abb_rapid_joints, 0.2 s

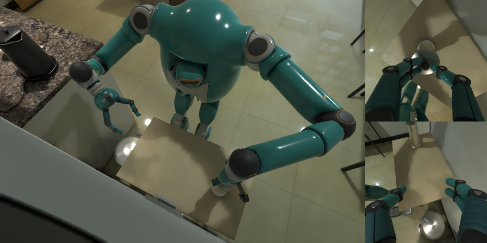R joints 40 45 -5 123 86 -88 70, 418 -122 209, 17 71 -69, 97 -25 -1, 79, tips 0 -49 145, 12 47 147, -12 47 146. L joints 71 75 -51 106 -90 95 -1, 451 304 158, -1 1 -100, 66 -75 -1, 16, tips 0 17 145, 12 -15 146, -12 -16 147. Torso joints 469. Base. Camera 623 227 835, -42 -22 -88, -44 90 -2
T_ROB_R: MoveAbsJ [40.4,45.4,-4.9,122.7,86.3,-88.3,70.4], vmax, fine, tool0;
T_ROB_R: g_MoveTo 78.7;
T_ROB_R: Set_thumb [0.0,-48.7,145.3];
T_ROB_R: Set_index [11.5,47.1,146.8];
T_ROB_R: Set_middle [-11.5,47.1,146.5];
T_ROB_L: MoveAbsJ [71.4,74.9,-51.3,106.5,-89.7,94.7,-1.1], vmax, fine, tool0;
T_ROB_L: g_MoveTo 16.1;
T_ROB_L: Set_thumb [0.0,17.2,145.4];
T_ROB_L: Set_index [11.5,-15.4,146.4];
T_ROB_L: Set_middle [-11.5,-16.5,146.6];
Set_torso [469.3];
Set_base [0.0,0.0,0.0];

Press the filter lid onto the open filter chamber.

T_ROB_R: MoveAbsJ [40.4,45.4,-4.9,122.7,86.3,-88.3,70.5], vmax, fine, tool0;
T_ROB_R: g_MoveTo 79.6;
T_ROB_R: Set_thumb [0.0,-48.9,145.3];
T_ROB_R: Set_index [11.5,47.4,146.8];
T_ROB_R: Set_middle [-11.5,47.9,146.4];
T_ROB_L: MoveAbsJ [72.7,76.1,-50.2,107.7,-87.8,96.4,-0.3], vmax, fine, tool0;
T_ROB_L: g_MoveTo 39.4;
T_ROB_L: Set_thumb [0.0,29.3,145.4];
T_ROB_L: Set_index [11.5,-26.9,146.3];
T_ROB_L: Set_middle [-11.5,-27.9,146.6];
